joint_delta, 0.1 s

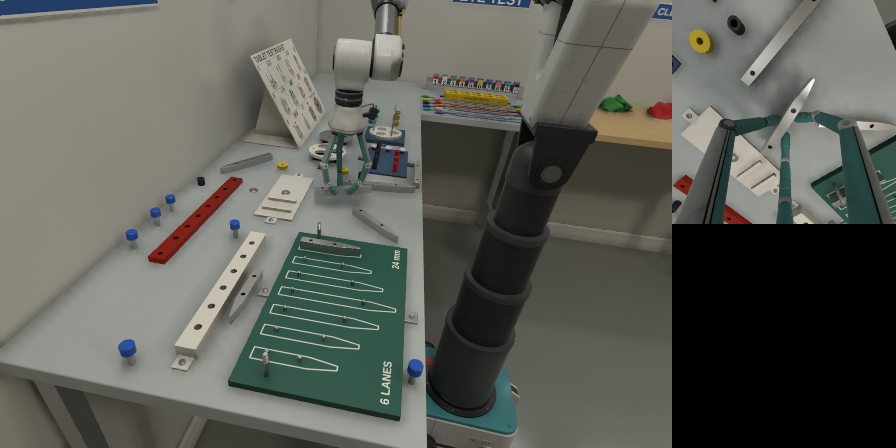R joints 88 40 -123 132 65 -67 -15, 389 -102 41, 0 0 -100, -39 92 0, 24, tips 0 -11 201, 18 13 199, -18 13 200. Torso joints 475. Base. Camera 251 732 473, 14 -83 -54, -98 -21 7

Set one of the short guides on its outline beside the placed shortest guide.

R525435553511566459589485t500519492i498488498m502487498 B500500500
